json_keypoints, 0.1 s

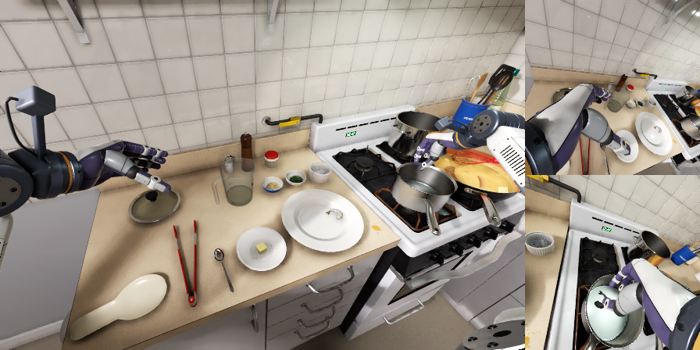R 508 -720 184, 10 15 -98, 89 -46 2, 13, tips 15 27 124, 15 66 125, 7 44 74, -10 40 66, -21 39 60. L 519 26 352, -2 -82 -57, -100 -3 7, 96, tips 15 12 123, 21 -106 124, 4 -106 125, -13 -107 122, -28 -104 102. Base. Camera 130 -31 618, 73 -28 -63, -36 -93 0
{"right": {"points": [496.1, -737.4, 302.2, 493.7, -712.4, 183.7, 522.7, -727.5, 184.4], "thumb": [15.1, 27.2, 124.4], "index": [14.8, 66.2, 125.5], "middle": [6.6, 43.5, 74.4], "ring": [-9.6, 40.0, 66.0], "little": [-21.5, 38.9, 59.7]}, "left": {"points": [520.8, 123.9, 421.3, 461.0, 24.2, 356.1, 576.7, 27.2, 348.5], "thumb": [15.0, 12.0, 123.1], "index": [21.1, -105.6, 124.2], "middle": [4.0, -106.2, 125.3], "ring": [-12.6, -106.9, 121.5], "little": [-28.2, -104.4, 102.2]}, "base": [0.0, 0.0, 0.000]}

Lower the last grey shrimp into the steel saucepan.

{"right": {"points": [501.3, -682.4, 314.6, 495.5, -668.9, 194.4, 526.5, -679.4, 196.1], "thumb": [14.9, 27.0, 124.4], "index": [15.5, 65.1, 125.5], "middle": [6.4, 43.4, 73.8], "ring": [-9.6, 40.2, 65.5], "little": [-21.3, 39.5, 59.2]}, "left": {"points": [520.9, 123.9, 421.3, 461.0, 24.3, 356.1, 576.8, 27.3, 348.5]}}
